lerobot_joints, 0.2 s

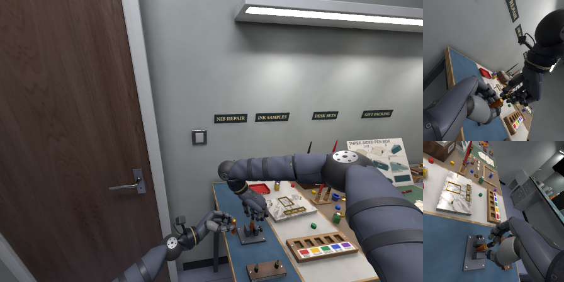R joints 105 28 -120 84 98 -106 168, 533 -252 113, 1 -1 -100, -46 -89 0, 20, tips 15 29 124, 24 64 125, 7 65 125, -10 40 66, -21 39 59. L joints 39 16 -61 84 113 -17 17, 520 -162 106, -29 -96 -5, -96 29 0, 12, tips 16 -33 124, 21 -59 126, 4 -59 125, -13 -58 121, -27 -55 109. Torso joints 722. Base. Camera 143 -15 593, 92 -17 -36, -18 -98 0
{"right_j1.pos": 105.1, "right_j2.pos": 27.8, "right_j3.pos": -119.8, "right_j4.pos": 84.3, "right_j5.pos": 98.2, "right_j6.pos": -105.7, "right_j7.pos": 167.8, "right_grip.pos": 21, "right_thumb_x.pos": 15.4, "right_thumb_y.pos": 29.4, "right_thumb_z.pos": 124.1, "right_index_x.pos": 23.8, "right_index_y.pos": 64.0, "right_index_z.pos": 124.9, "right_middle_x.pos": 6.7, "right_middle_y.pos": 64.6, "right_middle_z.pos": 125.2, "right_ring_x.pos": -10.2, "right_ring_y.pos": 40.0, "right_ring_z.pos": 66.2, "right_little_x.pos": -21.2, "right_little_y.pos": 38.9, "right_little_z.pos": 59.3, "left_j1.pos": 39.4, "left_j2.pos": 15.8, "left_j3.pos": -60.7, "left_j4.pos": 84.3, "left_j5.pos": 112.8, "left_j6.pos": -16.5, "left_j7.pos": 16.6, "left_grip.pos": 12, "left_thumb_x.pos": 15.6, "left_thumb_y.pos": -32.7, "left_thumb_z.pos": 124.1, "left_index_x.pos": 21.0, "left_index_y.pos": -59.2, "left_index_z.pos": 125.6, "left_middle_x.pos": 4.1, "left_middle_y.pos": -59.3, "left_middle_z.pos": 125.3, "left_ring_x.pos": -12.5, "left_ring_y.pos": -57.7, "left_ring_z.pos": 121.4, "left_little_x.pos": -27.1, "left_little_y.pos": -55.3, "left_little_z.pos": 109.5, "t1.pos": 722.3, "forward.pos": 0.0, "left.pos": 0.0, "turn_left.pos": 0.0}

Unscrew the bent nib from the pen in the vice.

{"right_j1.pos": 105.0, "right_j2.pos": 27.8, "right_j3.pos": -119.7, "right_j4.pos": 84.2, "right_j5.pos": 98.3, "right_j6.pos": -105.8, "right_j7.pos": 167.6, "right_grip.pos": 21, "right_thumb_x.pos": 15.7, "right_thumb_y.pos": 28.8, "right_thumb_z.pos": 124.1, "right_index_x.pos": 23.7, "right_index_y.pos": 64.1, "right_index_z.pos": 124.9, "right_middle_x.pos": 6.7, "right_middle_y.pos": 64.5, "right_middle_z.pos": 125.2, "right_ring_x.pos": -10.2, "right_ring_y.pos": 39.9, "right_ring_z.pos": 66.2, "right_little_x.pos": -20.8, "right_little_y.pos": 39.0, "right_little_z.pos": 59.4, "left_j1.pos": 39.3, "left_j2.pos": 15.8, "left_j3.pos": -60.5, "left_j4.pos": 84.3, "left_j5.pos": 112.9, "left_j6.pos": -16.6, "left_j7.pos": 16.5, "left_grip.pos": 0, "left_thumb_x.pos": 16.8, "left_thumb_y.pos": -44.1, "left_thumb_z.pos": 120.6, "left_index_x.pos": 20.1, "left_index_y.pos": -51.4, "left_index_z.pos": 122.3, "left_middle_x.pos": 4.3, "left_middle_y.pos": -56.1, "left_middle_z.pos": 123.9, "left_ring_x.pos": -12.6, "left_ring_y.pos": -56.2, "left_ring_z.pos": 120.9, "left_little_x.pos": -27.0, "left_little_y.pos": -55.3, "left_little_z.pos": 109.5, "t1.pos": 722.2, "forward.pos": 0.0, "left.pos": 0.0, "turn_left.pos": 0.0}
